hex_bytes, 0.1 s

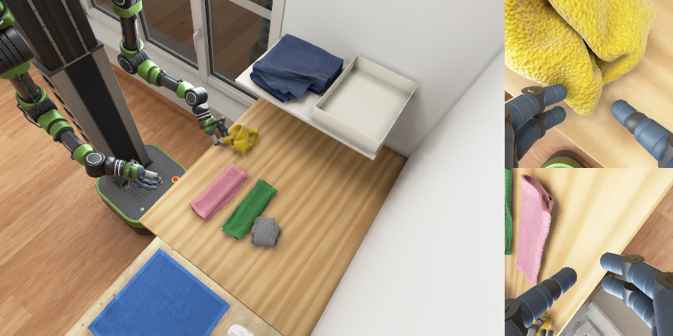R -326 1153 611, 64 77 -2, -77 64 1, 21, tips 0 -20 145, 12 19 147, -12 19 146. L -72 1206 883, 53 85 -4, -7 0 -100, 39, tips 0 29 146, 12 -28 147, -12 -28 147. Base. Camera 1241, 4 85 52, 100 -5 0

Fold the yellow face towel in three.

800800800800800800D4780080080080080080080080080080F7F6826800800800B04800800800800800800800800800800800800
